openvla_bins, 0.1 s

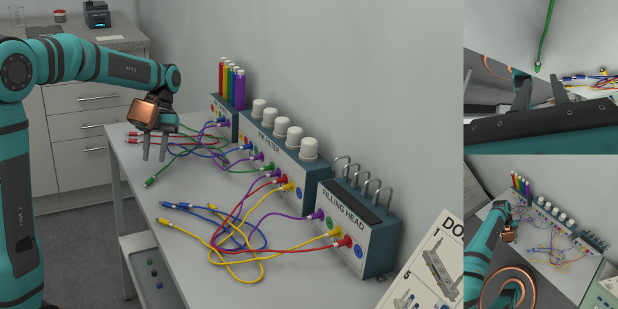R -216 7 1358, -10 99 -11, 99 9 -12, 35. Camera 710, 2 -89 -46

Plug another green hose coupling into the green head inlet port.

127 135 129 124 128 129 82
